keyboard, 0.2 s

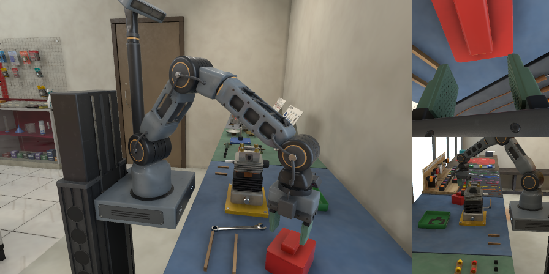R 196 335 451, -1 100 0, 77 1 -63, 58. Base. Camera 456, 0 25 97, 100 -1 0

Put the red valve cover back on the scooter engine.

> d1
